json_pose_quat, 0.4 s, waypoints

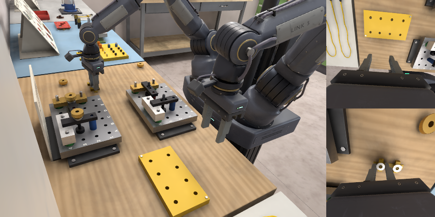R 550 -295 24, 0 0 -100, 20 -98 0, 25. L 389 280 173, 0 0 -100, 0 -100 0, 50. Base. Camera 733 600 540, -42 -70 -57, -88 46 8
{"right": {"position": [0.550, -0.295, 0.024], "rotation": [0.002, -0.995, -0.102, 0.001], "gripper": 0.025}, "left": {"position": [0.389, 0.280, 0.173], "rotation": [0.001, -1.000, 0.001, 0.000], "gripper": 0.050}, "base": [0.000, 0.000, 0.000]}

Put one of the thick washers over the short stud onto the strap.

{"right": {"position": [0.550, -0.295, 0.034], "gripper": 0.000}}
